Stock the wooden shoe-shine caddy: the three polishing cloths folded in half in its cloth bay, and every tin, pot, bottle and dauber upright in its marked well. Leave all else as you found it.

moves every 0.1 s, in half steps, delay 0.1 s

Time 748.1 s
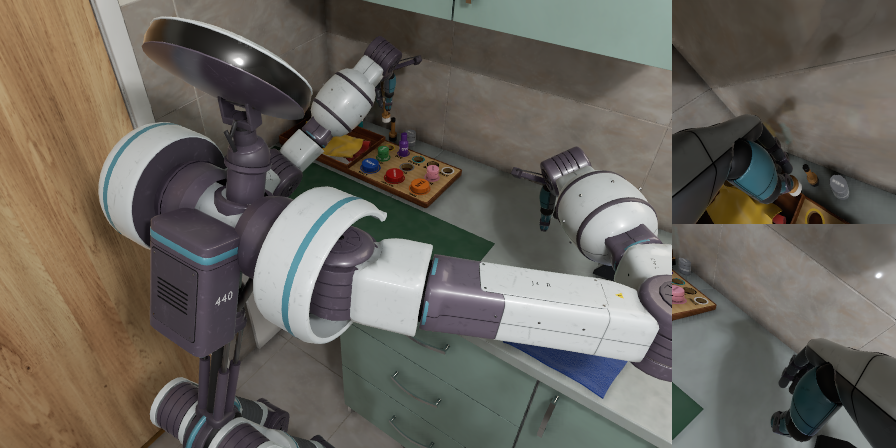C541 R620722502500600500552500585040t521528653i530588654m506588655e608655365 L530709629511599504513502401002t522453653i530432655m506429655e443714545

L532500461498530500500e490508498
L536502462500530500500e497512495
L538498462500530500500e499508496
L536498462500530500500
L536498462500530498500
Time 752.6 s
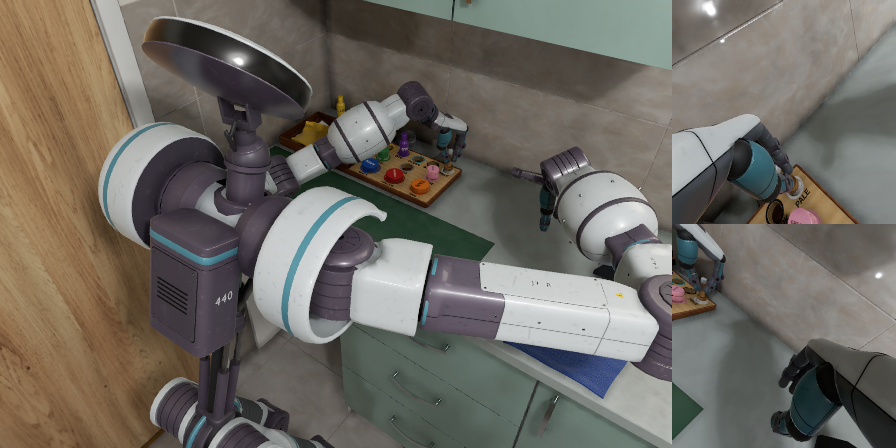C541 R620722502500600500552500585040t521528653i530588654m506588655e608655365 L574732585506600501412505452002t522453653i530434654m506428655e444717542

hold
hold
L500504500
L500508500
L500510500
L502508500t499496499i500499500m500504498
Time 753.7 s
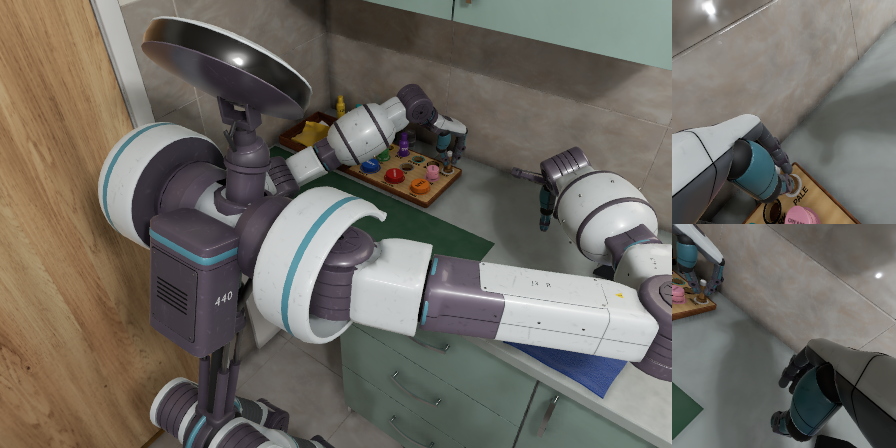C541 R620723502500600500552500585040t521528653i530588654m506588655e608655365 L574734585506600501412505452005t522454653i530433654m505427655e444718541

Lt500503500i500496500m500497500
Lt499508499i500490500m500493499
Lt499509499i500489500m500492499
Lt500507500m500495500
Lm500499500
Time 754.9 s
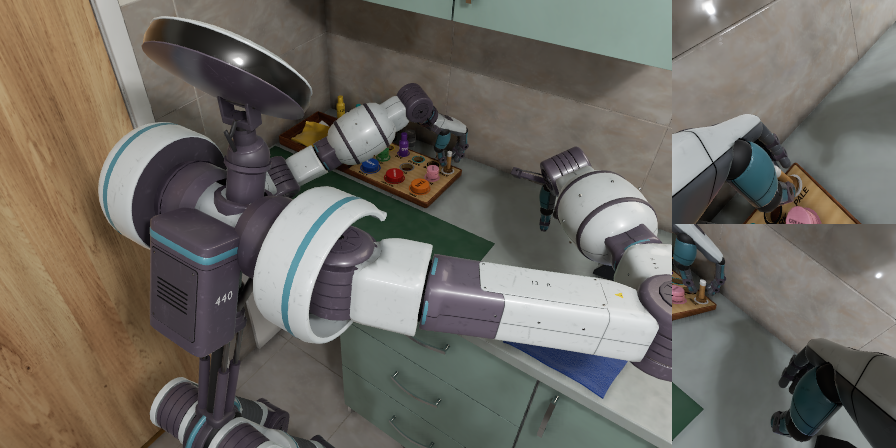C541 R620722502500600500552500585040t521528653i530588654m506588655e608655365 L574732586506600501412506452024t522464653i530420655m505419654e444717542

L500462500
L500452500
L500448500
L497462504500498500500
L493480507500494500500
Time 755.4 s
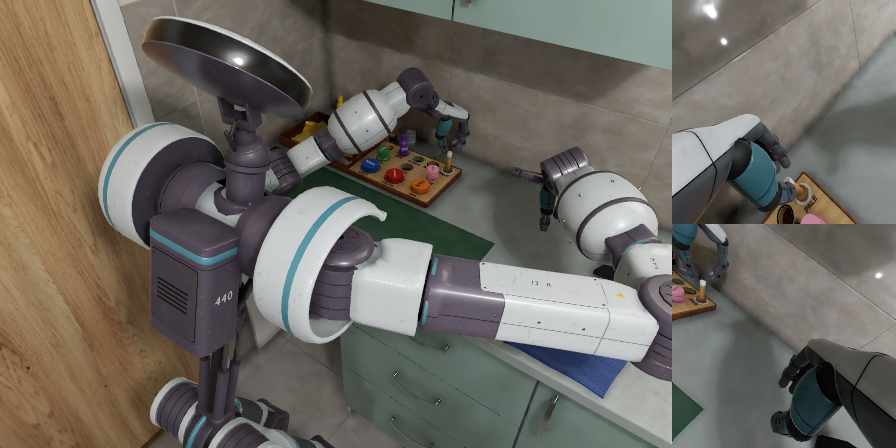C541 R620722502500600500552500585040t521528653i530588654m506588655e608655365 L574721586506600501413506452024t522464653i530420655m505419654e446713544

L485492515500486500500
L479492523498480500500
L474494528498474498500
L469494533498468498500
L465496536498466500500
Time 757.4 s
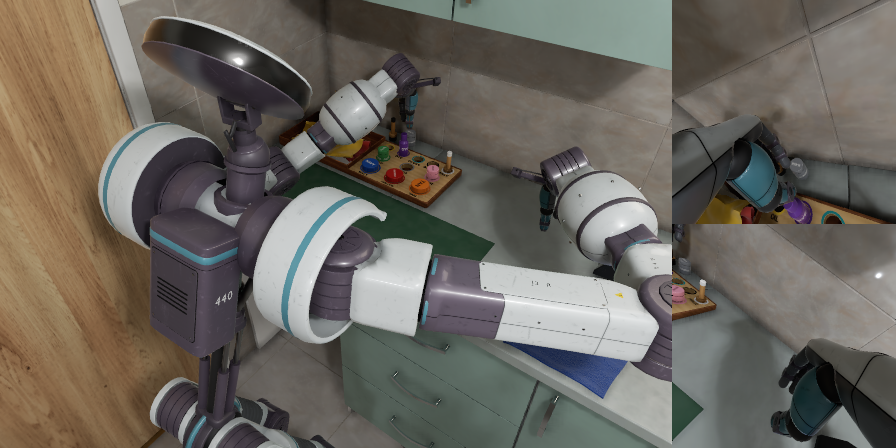C541 R620722502500600500552500585040t521528653i530588654m506588655e608655365 L545718620510599503500503400024t522464653i530420655m505419654e444713545

L479500537498470500500e511480508
L479502537500472500500
L480502539500472500500
L482504539500474500500
L486508540500476498500
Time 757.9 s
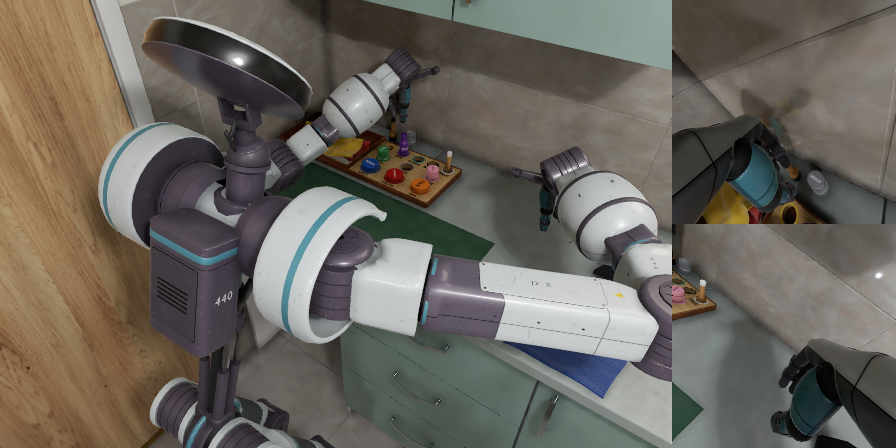C541 R620722502500600500552500585040t521528653i530588654m506588655e608656365 L539718630510599504527501404024t522464653i530420655m505419654e447708547

L488512540500476498500
L491512537500480500500
L494512531500484500500
L497512524500488500500
L497506516500492500500
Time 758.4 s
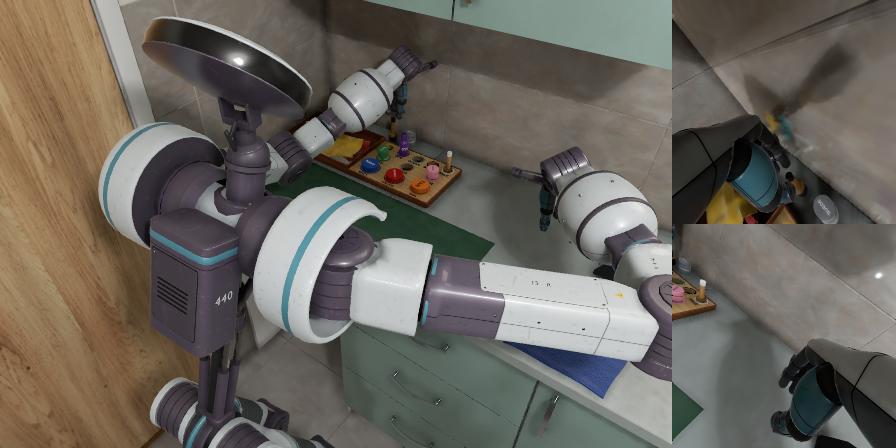C541 R620722502500600500552500585040t521528653i530588654m506588655e608656365 L536722641510599505545499411024t522464653i530420655m505419654e454702548

L498504510502494500500
L499502506
L499500504500498500500
L500500502
hold
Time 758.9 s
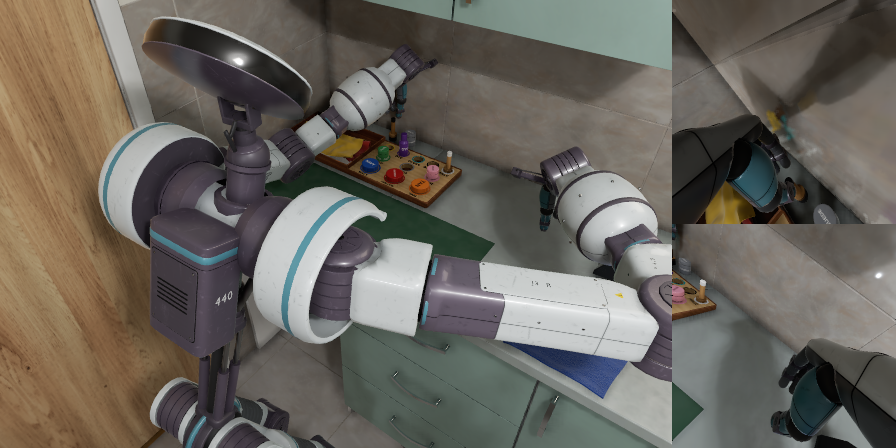C541 R620722502500600500552500585040t521528653i530588654m506588655e608656365 L536722642510599505548500412024t522464653i530420655m505419654e455700548

hold
hold
L498506498
L499516496
L498524498
L498526500
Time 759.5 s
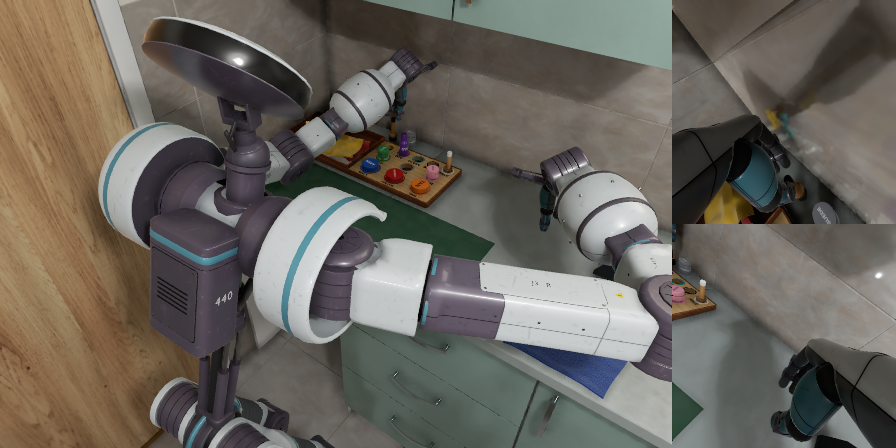C541 R620722502500600500552500585040t521528653i530588654m506588655e608656365 L536725642510599505548500412024t522464653i530420655m505419654e454702547

L500526500
L500526500
L500526500
L500526500
L500522500
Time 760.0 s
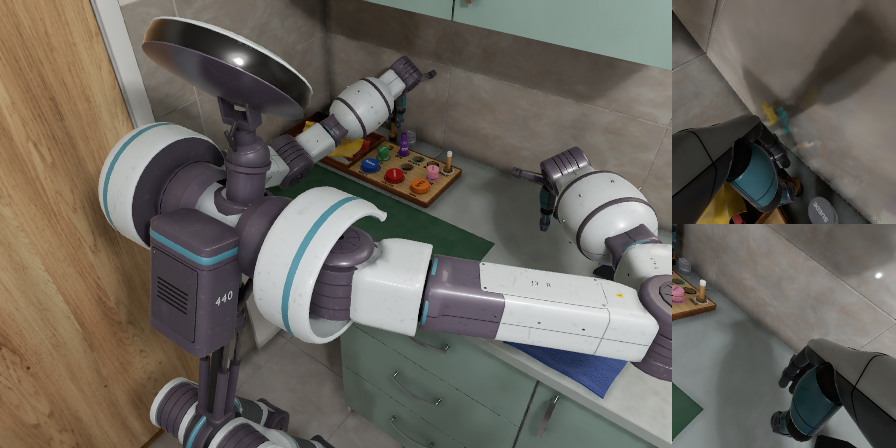C541 R620722502500600500552500585040t521528653i530588654m506588655e608656365 L536732642510599505548500412024t522464653i530420655m505419654e454704546

L500516500
L500510500
hold
L500502500
hold
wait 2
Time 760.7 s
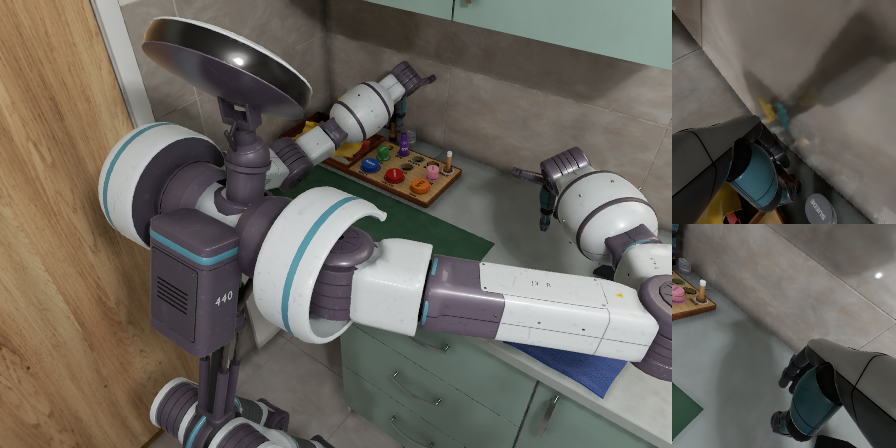C541 R620722502500600500552500585040t521528653i530588654m506588655e608656365 L536735642510599505548500412024t522464653i530420655m505419654e454706545

Lt500496500i500505500m500503500
Lt500495500i500506500m500505500
Lt500495500i500507499
Lt500495500i500507499m500505500
Lt499496500i500506500m500505500
Lt499496500m500505500
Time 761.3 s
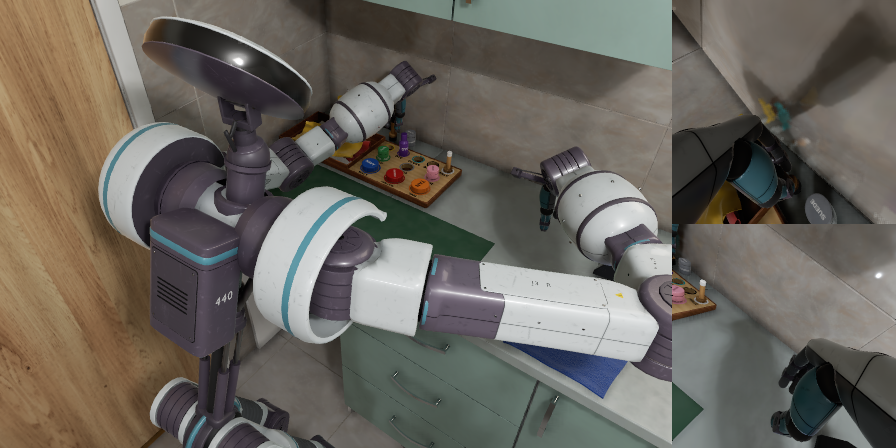C541 R620722502500600500552500585040t521528653i530588654m506588655e608656365 L536735642510599505548500412011t522458653i530429654m505425654e454706545

Lt500495500i500505500m500505500
Lt500495500i500505500m500505500
Lt500498499i500502499m500501499
Lt500494497i500503498m501501498
Lt501493497i500503498m501501498
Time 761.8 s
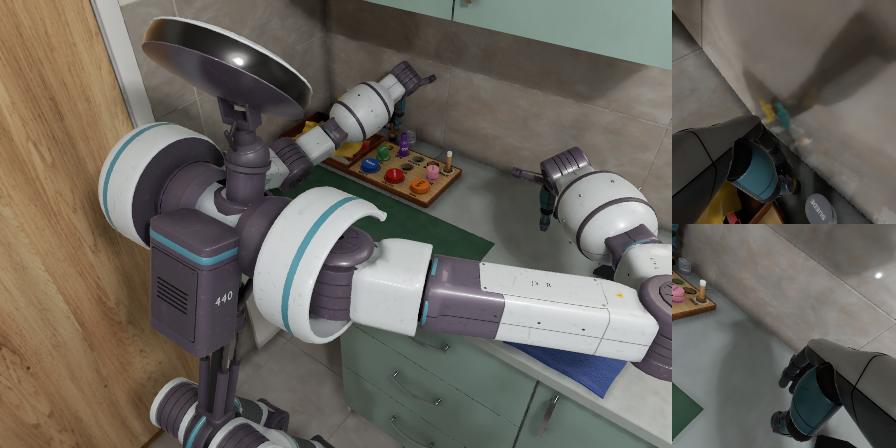C541 R620722502500600500552500585040t521528653i530588654m506588655e608656365 L536735642510599505548500412004t521455653i530434654m505429654e454706545

Lm501503499
Lt500496499i500502499
hold
Li500502500
Lm500503499
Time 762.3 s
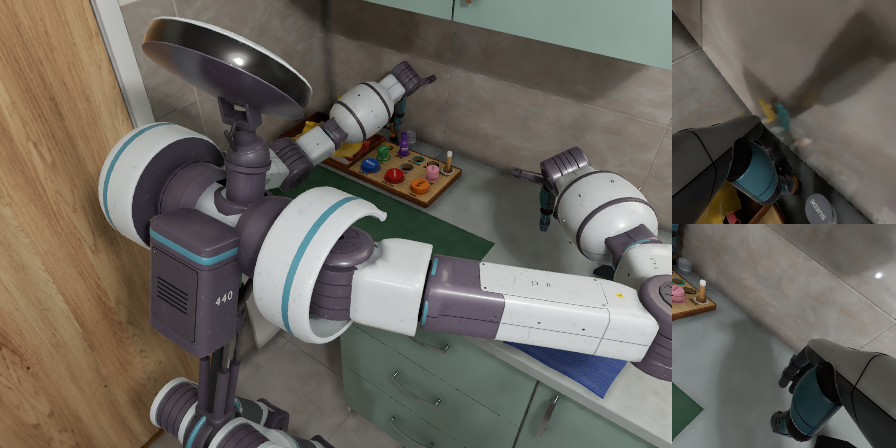C541 R620722502500600500552500585040t521528653i530588654m506588655e608656365 L536735642510599505548500412003t522454653i530434654m506429655e454706545

hold
hold
L500492498
L500480498
L500470500
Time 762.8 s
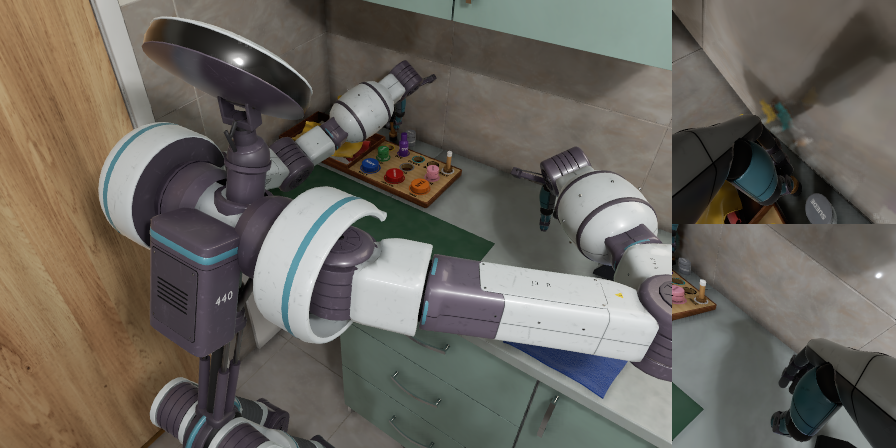C541 R620723502500600500552500585040t521528653i530588654m506588655e608656365 L536734642510599505548500412003t522454653i530435655m506429655e454706545

L498466500e496484509
L495462493
L492456488
L486454477
L483452470
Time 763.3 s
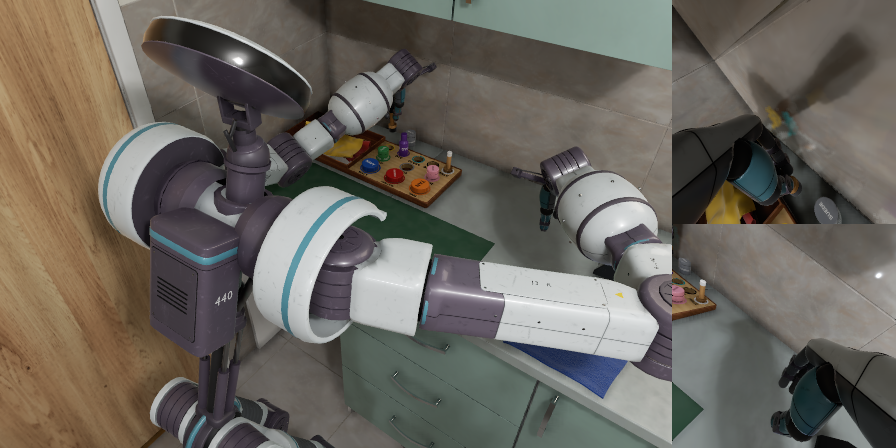C541 R620723502500600500552500585040t521528653i530588654m506588655e608655365 L534722639510599505548500412003t522454653i530435655m506429655e452704547

L489458471500504500500
L497468475500508502500t500495499m500504498
L505474473500516502500t501494499
L514476472500526502500t501495499
L518478469500532502500t500496499
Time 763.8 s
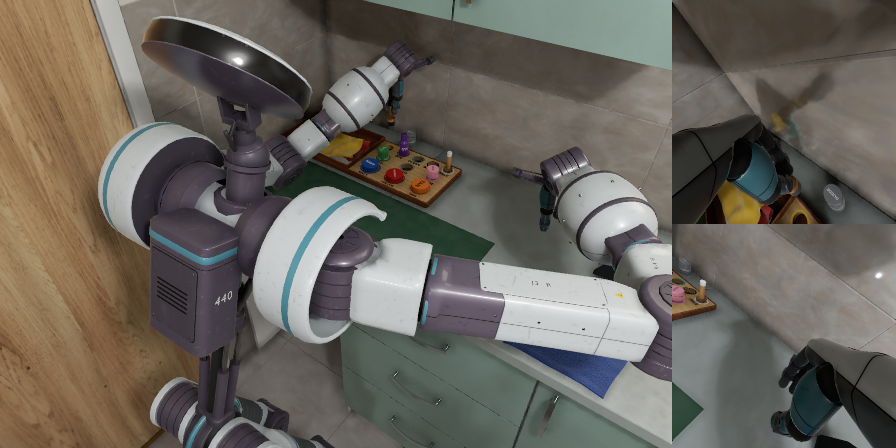C541 R620723502500600500552500585040t521528653i530588654m506588655e608655365 L534713631510599505537501407002t522454653i530434655m506429654e448706548

L522480468500536502500t500496499e478506506
L524486468500538502500t499495498
L522490470502538502500t499494498
L522494470502536500500
L520498469500532500500i499502499m500505498
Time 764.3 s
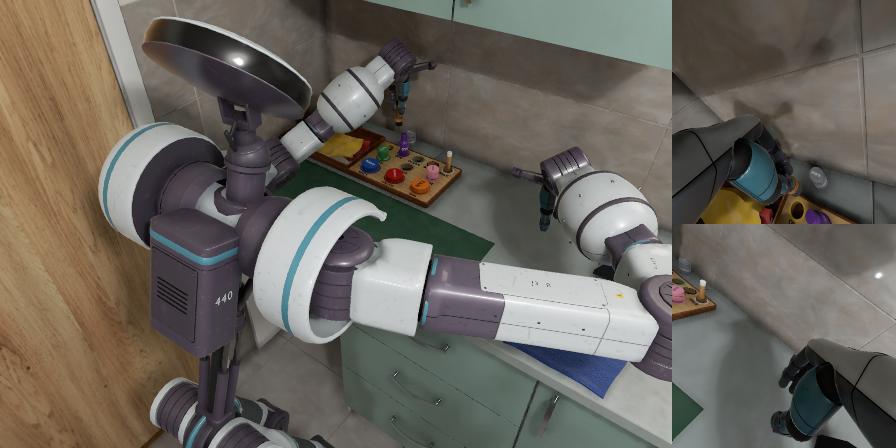C541 R620722502500600500552500585040t521528653i530588654m506588655e608656365 L540709623509600504504503400001t522454653i530435654m506429654e443708549

L520500469500530502500
L520500471500530502500
L520500471500530500500
L519500473500530500500
L519500473500530502500
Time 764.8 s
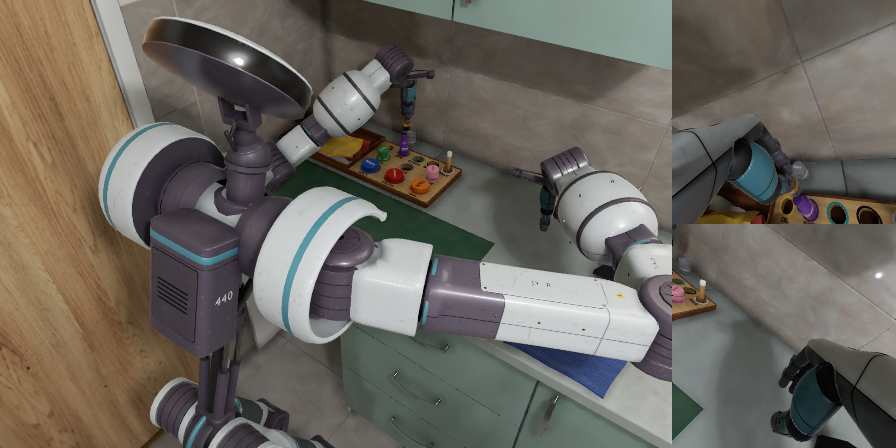C541 R620722502500600500552500585040t521528653i530588654m506588655e608656365 L545709614508600502476504403001t522454653i529435654m505429654e440711548

L521502474500530502500
L522502472500528500500
L522502472500528500500e491500502
L521502474500530500500
L523502476500530500500
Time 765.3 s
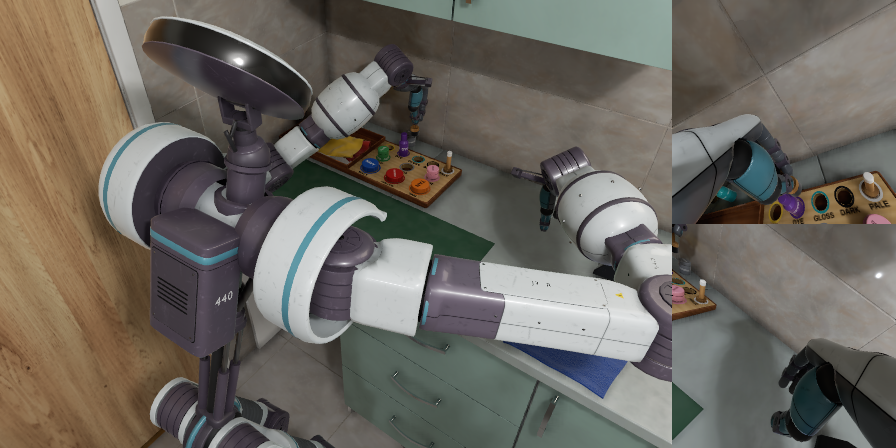C541 R620722502500600500552500585040t521528653i530588654m506588655e608655365 L551709607507600501450504413001t522454653i529435654m505429654e439711548

L525510474500530502500
L527516475500530502500
L525520474500530500500
L523524474500530500500t498494498
L523526476500530500500
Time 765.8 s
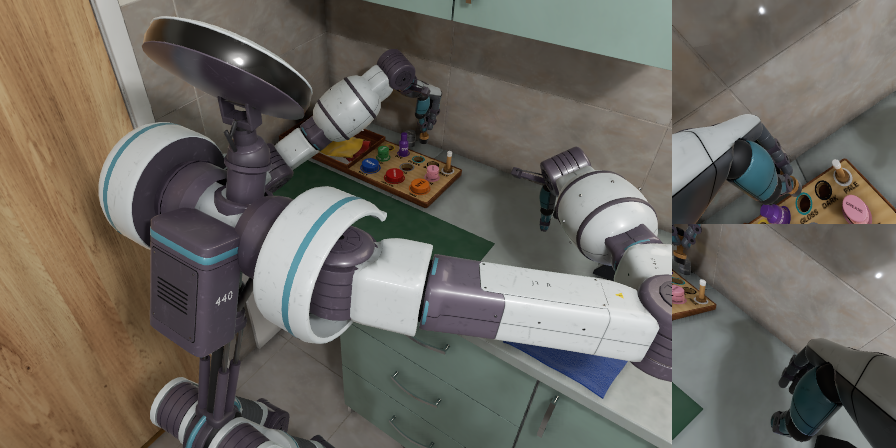C541 R620723502500600500552500585040t521528653i530588654m506588655e608655365 L557713601505600500430504429001t522454653i529435654m505429654e439712548

L523530476500528500500
L521536477500524500500
L518542481500522500500
L510540488500514500500
L505536495500506500500
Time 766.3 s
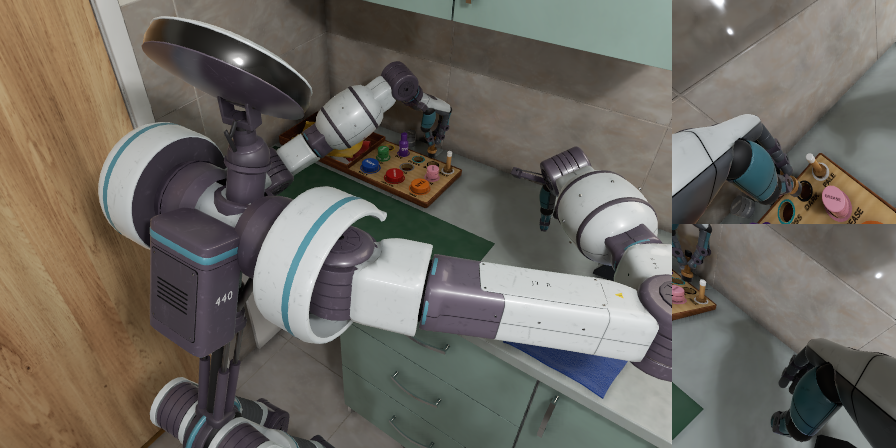C541 R620722502500600500552500585040t521528653i530588654m506588655e608655365 L563723595504600500415503447001t522454653i529435654m505429654e439714546

L500526498500502500500
L500518500
L500512500
L500508500
Lt497495498m501505498
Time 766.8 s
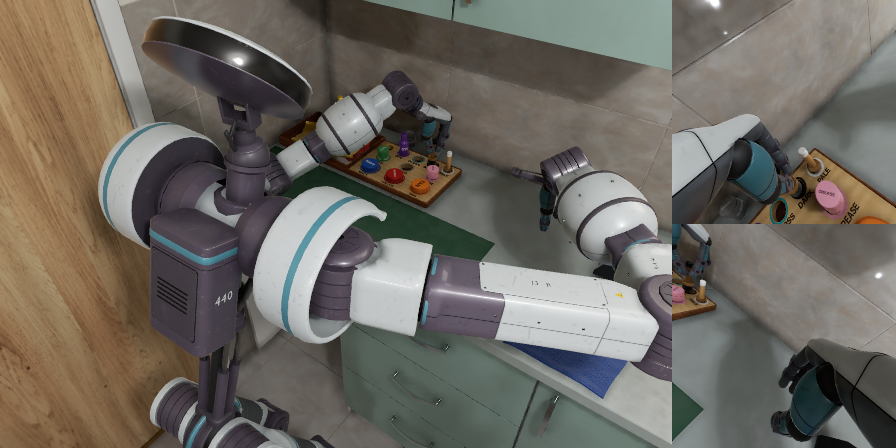C541 R620722502500600500552500585040t521528653i530588654m506588655e608655365 L563728594504600500414503449001t522454653i529435654m505429654e438717544

hold
hold
L502502500501500496500
L502502498503500494500
L502506498503500494500
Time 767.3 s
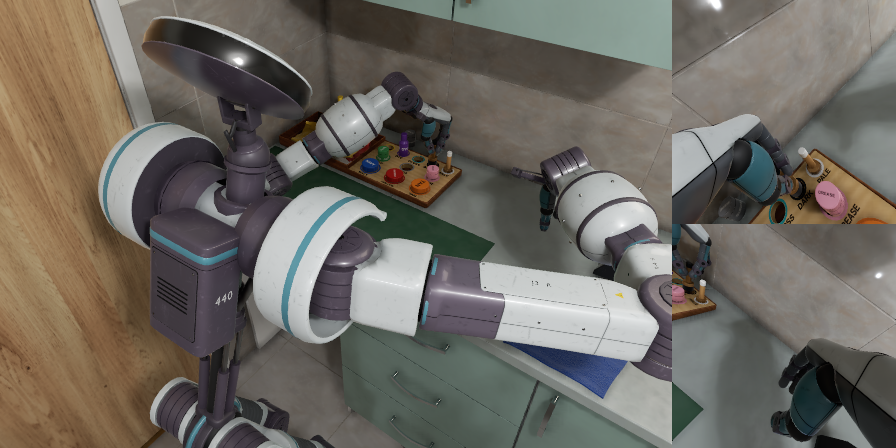C541 R620723502500600500552500585040t521528653i530588654m506588655e608655365 L564729594506600501414506449002t521454653i529436654m505429654e438718544

L502508500
L500510500500500500500
L500508500
L500508500
L500508500
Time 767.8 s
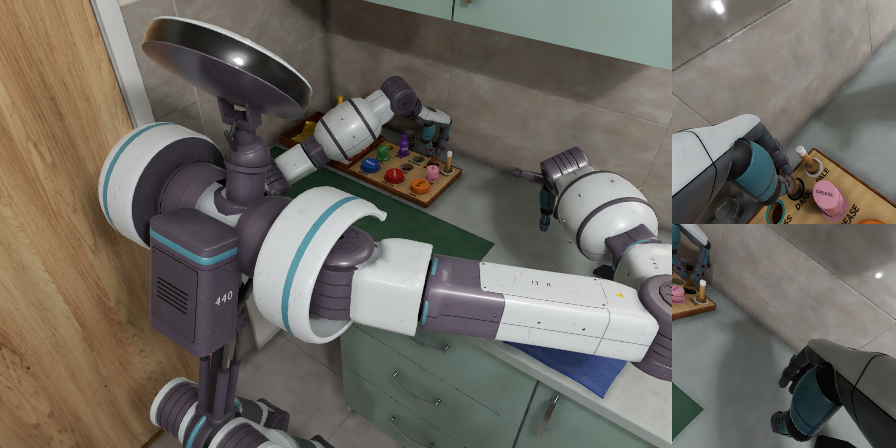C541 R620722502500600500552500585040t521528653i530588654m506588655e608655365 L564731594507600501414507449002t521454653i529436654m505429654e437719543

L500508500
L500506500
L500504500
hold
hold
hold
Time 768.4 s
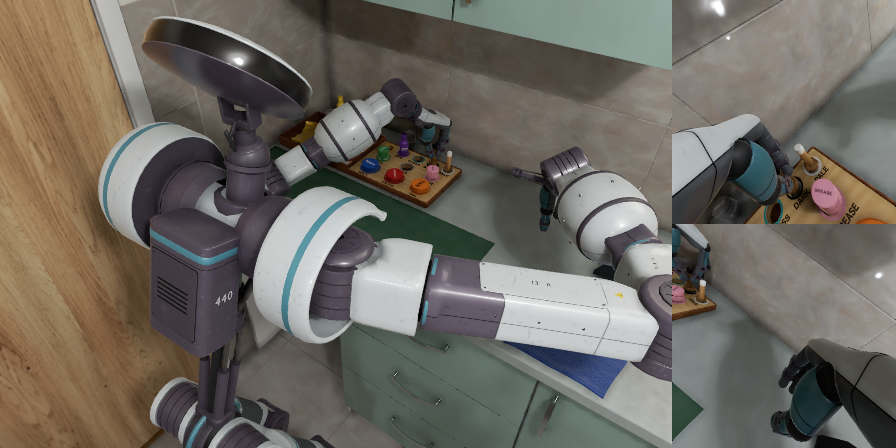C541 R620722502500600500552500585040t521528653i530588654m506588655e608655365 L564732594507600501414507449002t521454653i529436654m505429654e437720543

L500504500t499494499i501500500
L500506500
L500508500
L500508500t499495499m500504498
Lt499499499m500501499
Lt500501500m500499500
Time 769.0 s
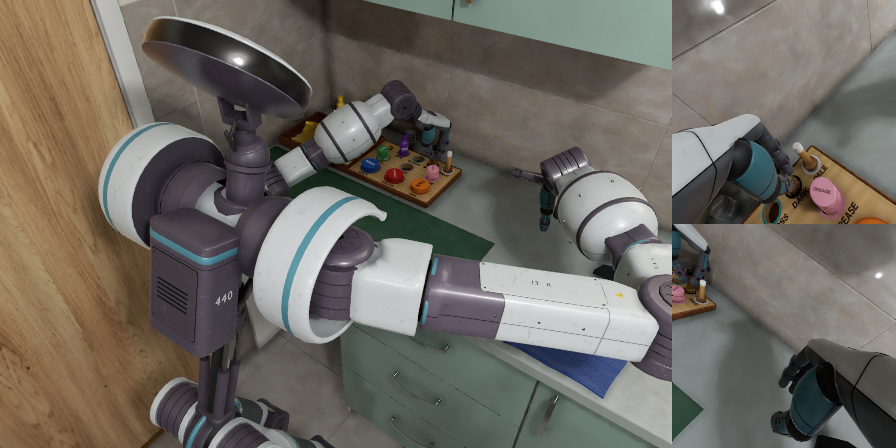C541 R620722502500600500552500585040t521528653i530588654m506588655e608655365 L564734594507600501414507449001t521454653i530435654m505429654e437720542

Li500499500
Lt500501500i500498500
Lt500502500m500499500
Lt500504500i500496500m500497500
Lt500508500i500491501m500493500
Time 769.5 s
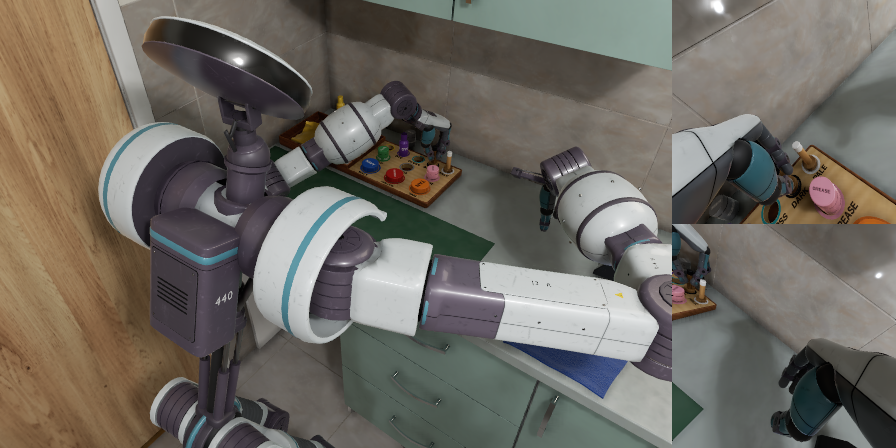C541 R620723502500600500552500585040t521528653i530588654m506588655e608655365 L564734594507600501414507449005t521456653i530434654m505427655e437720542

Lt500508500i500488501m500492500
Lt500505500i500490501m500495500
hold
hold
hold
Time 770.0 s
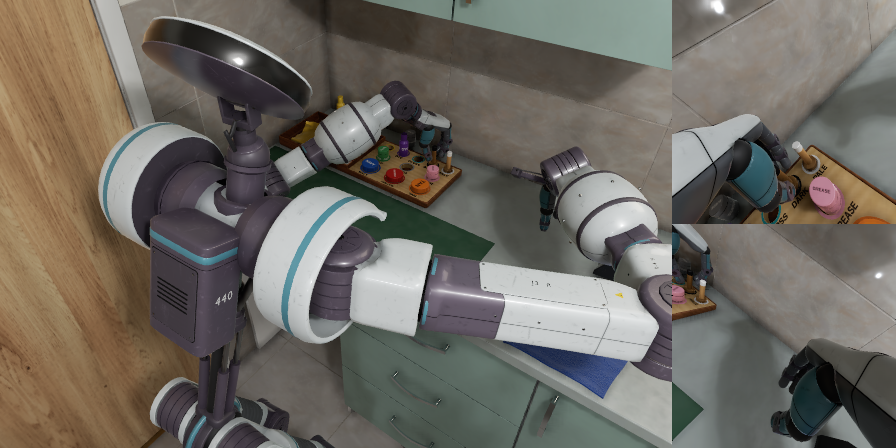C541 R620722502500600500552500585040t521528653i530588654m506588655e608655365 L564734594507600501414507449024t521464653i530421655m505419655e437720542

hold
L500488500
L500476500
L500464500
L500458500
L500448500
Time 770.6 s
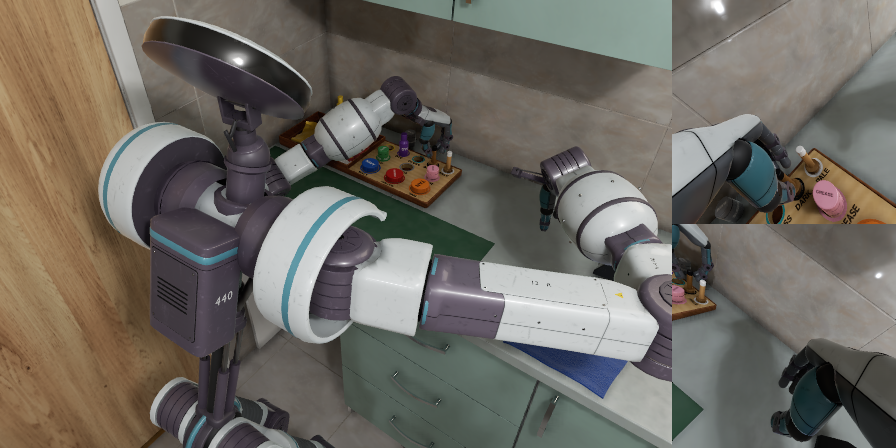C541 R620722502500600500552500585040t521528653i530588654m506588655e608655365 L564730594507600501414507449024t521464653i530421655m505419655e437719543

L498444502e505472517
L491460506500496500500
L481478515500490500500t500501500i499499500
L468490527498482500500
L456490538498474500500
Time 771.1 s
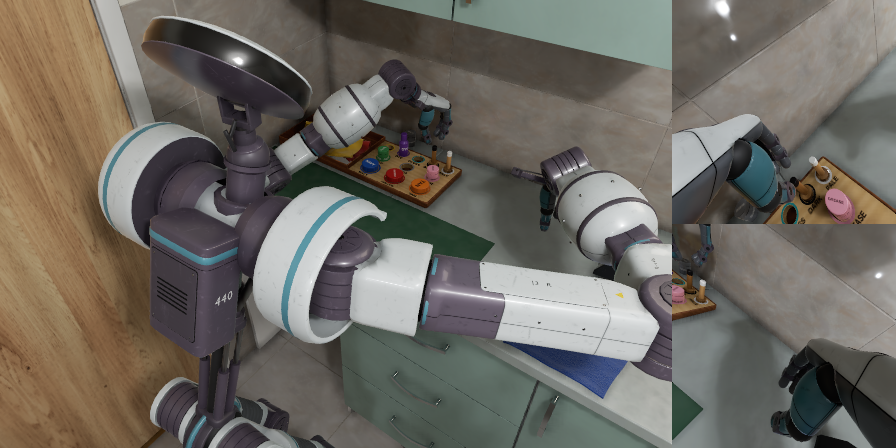C541 R620723502500600500552500585040t521528653i530588654m506588655e608655365 L562718596507600502416507446024t521464653i530421655m505419655e437714547

L444492548498468500500t500501500i500499500m501499500
L439494553498466498500
L439496553498466498500t500501500i500498500m500498500
L442498550498464500500m500499500
L449500545498466500500t500501500m500499500
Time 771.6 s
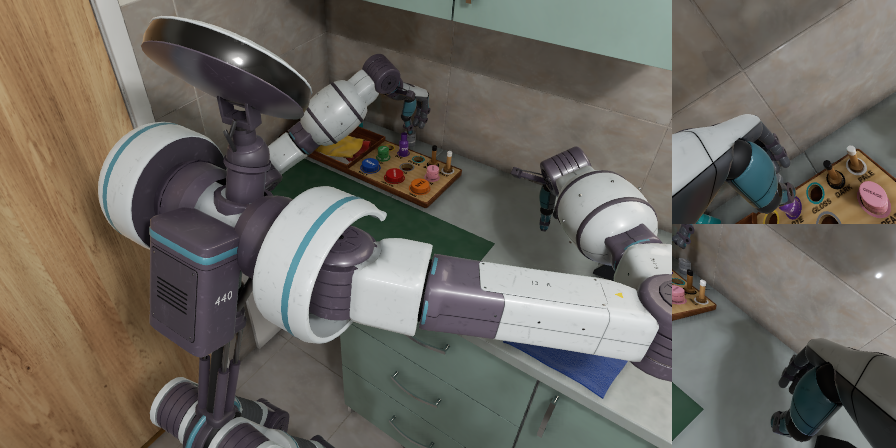C541 R620722502500600500552500585040t521528653i530588654m506588655e608655365 L545716610509600502438507422027t521465653i530418655m506418655e429716548

L456500540500470500500
L460500539500472500500t500502500i500499500m500499500
L462500538500472500500e488494508
L463500536498472500500m500499500
L465500536498472500500
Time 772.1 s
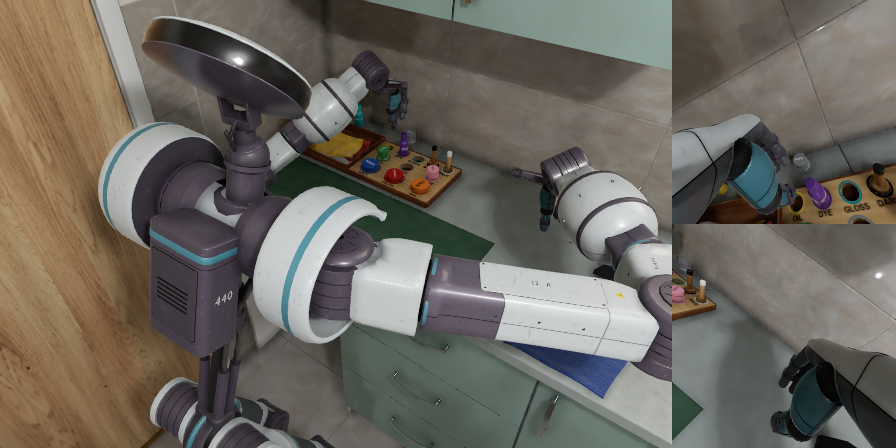C541 R620722502500600500552500585040t521528653i530588654m506588655e608655365 L535716620509600502460506409030t521467653i529417655m506417655e426716549

L469498535500472500500t501501500i500499500m500499500
L469500537500472500500
L470500537500472500500i500498500m500499500
L470500537498472500500t500501500
L470500537498472500500m500499500
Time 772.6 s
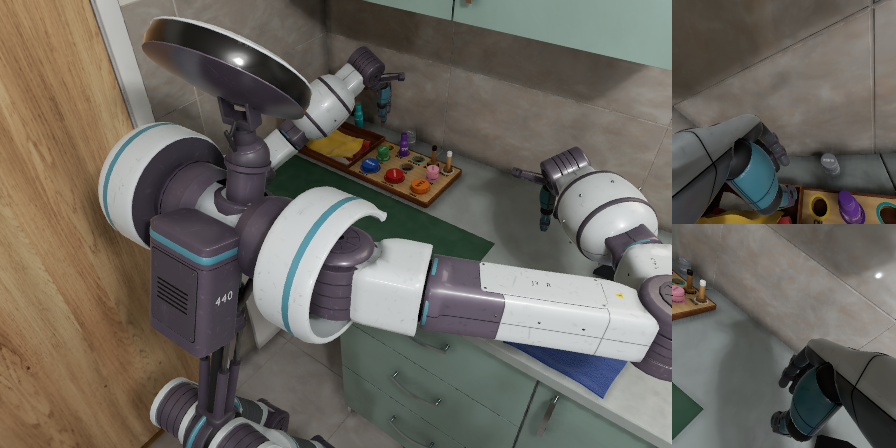C541 R620722502500600500552500585040t521528653i530588654m506588655e608655365 L526716630509600503485504401032t522468653i530416655m506416655e426714550

L468500539500472500500
L470500541500472500500t500501500m500499500
L472500541500472500500
L469500543498472500500t500502500i500499500m500499500
L469502545498472500500t500501500
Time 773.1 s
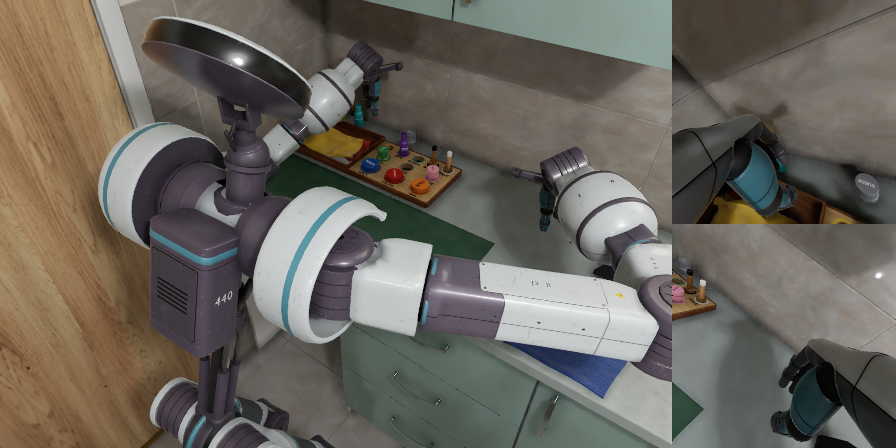C541 R620722502500600500552500585040t521528653i530588654m506588655e608655365 L517716642510599504514502401034t521469653i530415655m506415655e430710551

L472504550500474500500t500502500i500498500m500498500e512474512
L476508550500474500500t500501500i500499499e516470513
L480512551500474500500t500501500
L485514548500478500500i500499500
L487514544500482500500
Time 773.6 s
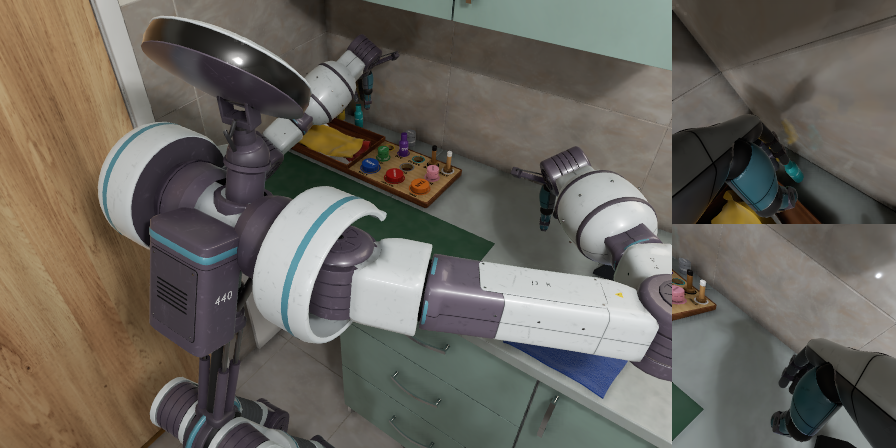C541 R620722502500600500552500585040t521528653i530588654m506588655e608655365 L510718654510599504536500407038t521471653i530413654m506413655e434704554

L488510540500484500500t500501500
L492508529502486500500
L494504519502490500500
L498504512
L498500508
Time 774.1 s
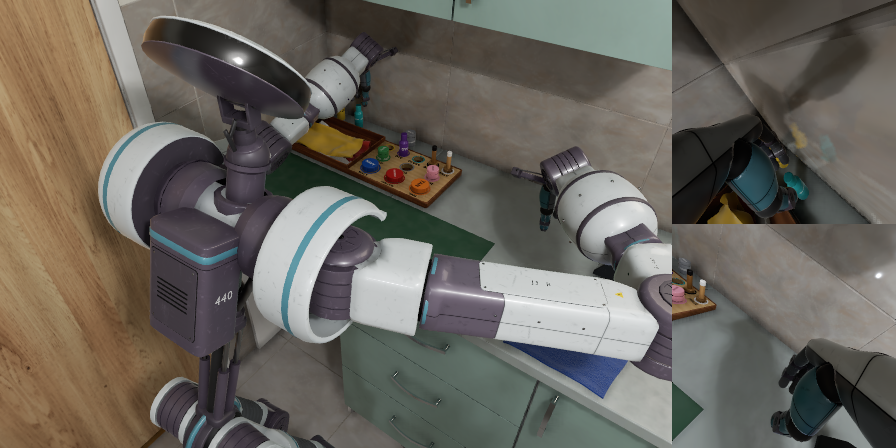C541 R620722502500600500552500585040t521528653i530588654m506588655e608655365 L508721663509600504549500413039t521472653i530412655m506413655e439698555

L499500504
L500500502500498500500
hold
L500500500
hold
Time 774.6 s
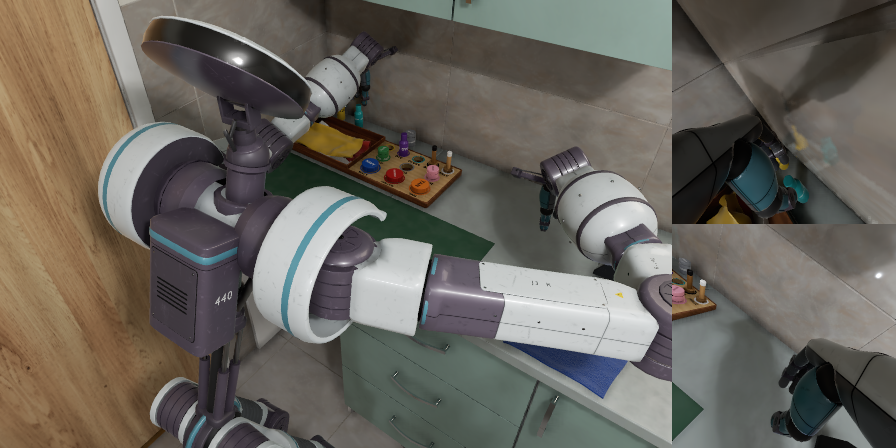C541 R620722502500600500552500585040t521528653i530588654m506588655e608655365 L507721665509599505550500413039t521472653i530412655m506413655e440697556

hold
L496506501
L494514501
L494520499
L498524500
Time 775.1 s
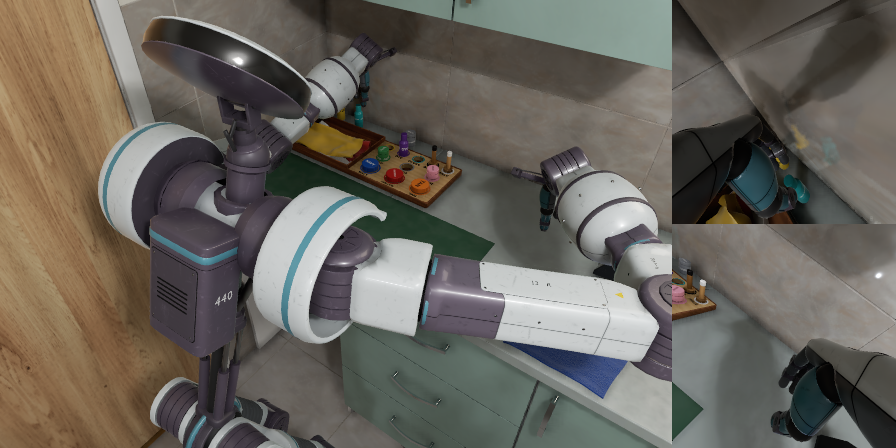C541 R620722502500600500552500585040t521528653i530588654m506588655e608655365 L506723665509600505550500413039t521472653i530412655m506413655e439699555

L500526500
L500528500
L500528500
L500528500
L500528500
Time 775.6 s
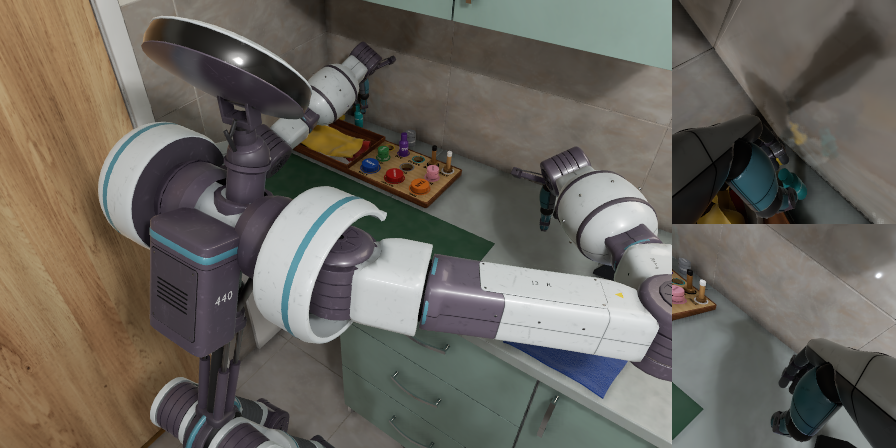C541 R620722502500600500552500585040t521528653i530588654m506588655e608655365 L506730665509600505550500413039t521472653i530412655m506413655e439701554

L500528500
L500522500
L500516500
L500510500
hold
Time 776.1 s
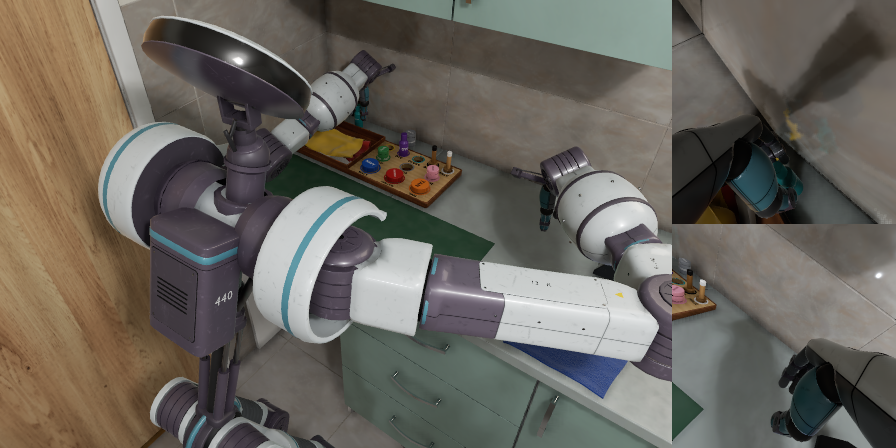C541 R620722502500600500552500585040t521528653i530588654m506588655e608655365 L506736665509600505550500413039t521472653i530412655m506413655e439703553

L500502500
hold
hold
hold
Lt500498500i500503500m500502500
Lt500495500i500506500m500506500
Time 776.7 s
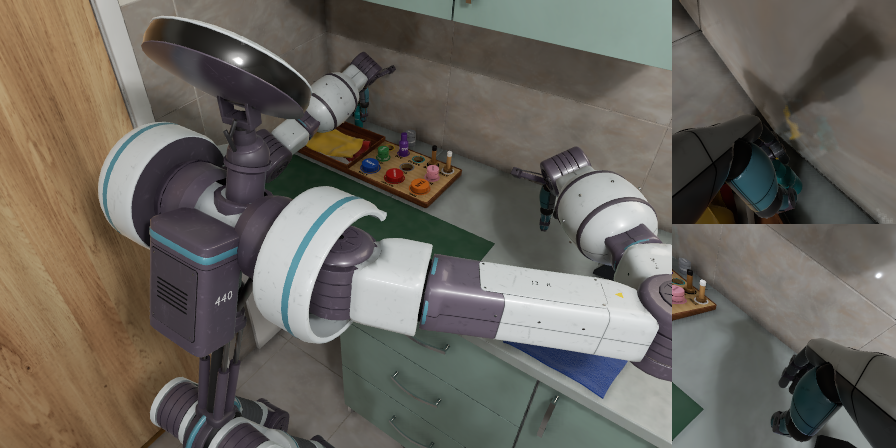C541 R620722502500600500552500585040t521528653i530588654m506588655e608655365 L506737665509600505550500413039t521472653i530412655m506413655e439703553

Li500506500
Lt500496500i500507500m500506500
Lt500496500i500506500m500506500
Li500507499m500506499
Lt500501500i500501499m500506499
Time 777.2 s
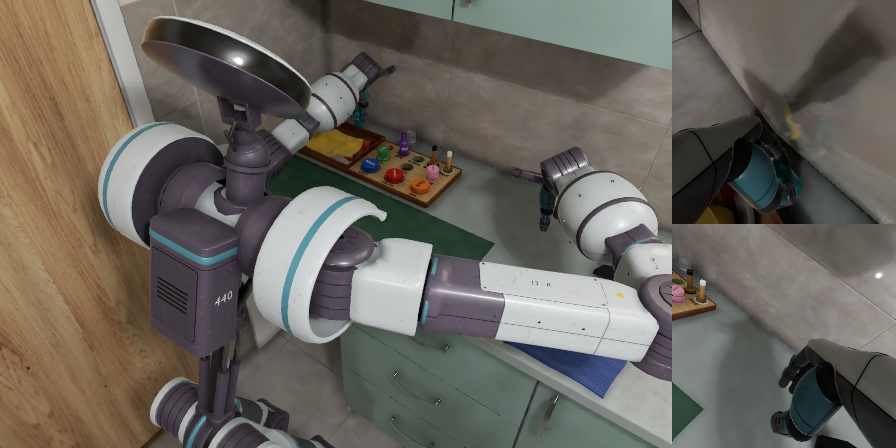C541 R620722502500600500552500585040t521528653i530588654m506588655e608655365 L506737665509600505550500413024t521466653i530421655m506423655e439703553

Lm500505500
Lm500504501
Lt500497500i500501500m500499500
Lt500493499i500503500m500499499
Lt501490498i500505499m500500498
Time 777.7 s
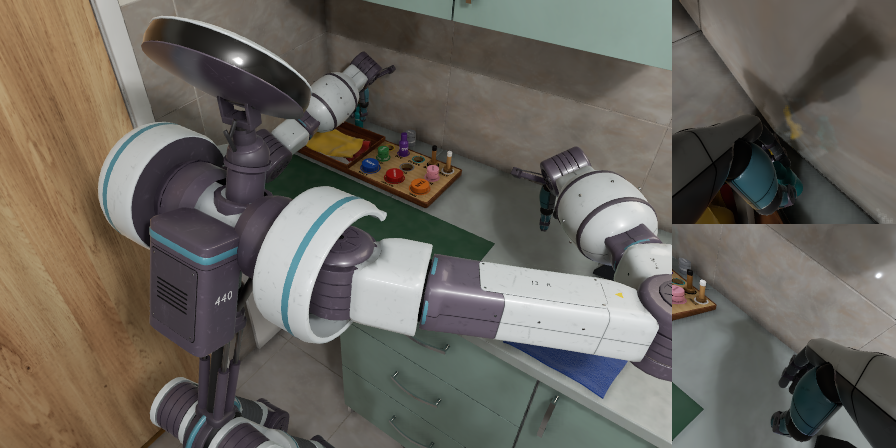C541 R620722502500600500552500585040t521528653i530588654m506588655e608655365 L506737665509600505550500413024t521468653i530421654m506426655e439703553

Lt500494499i500504499
Lt500494499i500505499m500503499
hold
hold
L500490500t501494499
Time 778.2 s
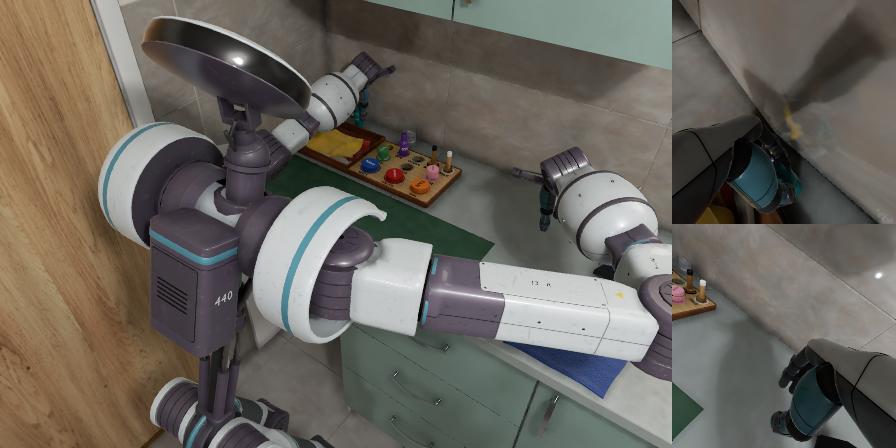C541 R620722502500600500552500585040t521528653i530588654m506588655e608655365 L506737665509599505550500413022t521466653i530422655m506426654e439703553

L500480500
L500470500
L498468498
L500462492
L499458484e487498506
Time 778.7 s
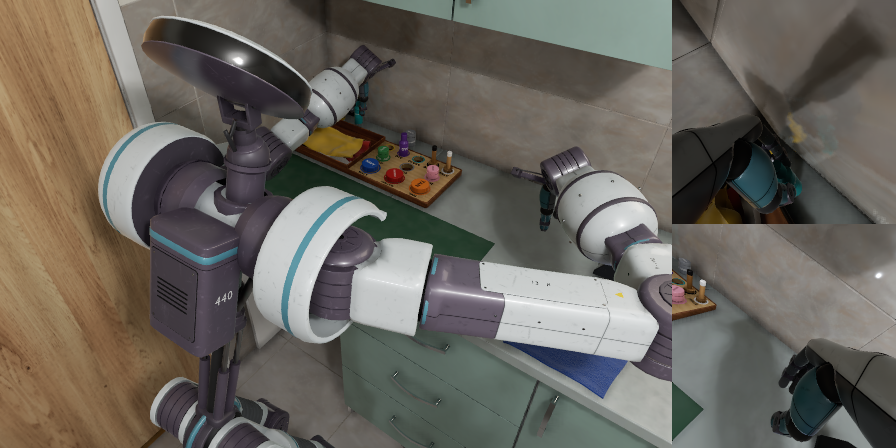C541 R620722502500600500552500585040t521528653i530588654m506588655e608655365 L506730664509599505550500413022t521466653i530422655m506426654e439702554

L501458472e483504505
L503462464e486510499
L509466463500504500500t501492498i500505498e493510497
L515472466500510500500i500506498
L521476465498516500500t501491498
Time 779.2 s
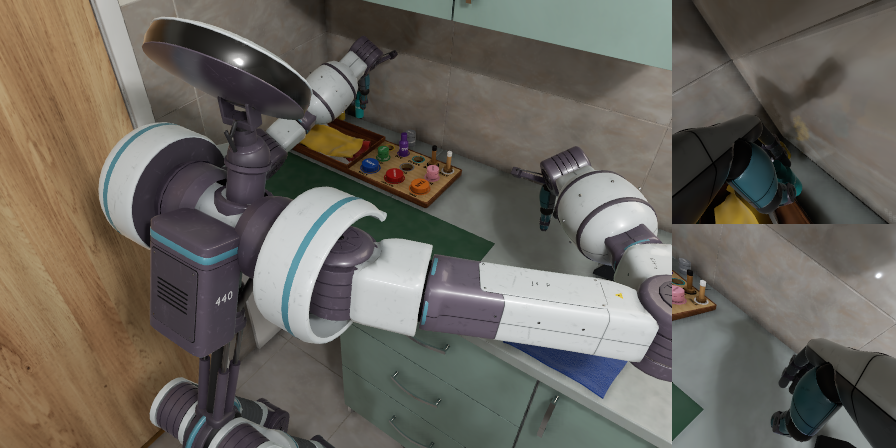C541 R620722502500600500552500585040t521528653i530588654m506588655e608656365 L508719655509599506547501412022t521466653i530422654m506426654e435704554

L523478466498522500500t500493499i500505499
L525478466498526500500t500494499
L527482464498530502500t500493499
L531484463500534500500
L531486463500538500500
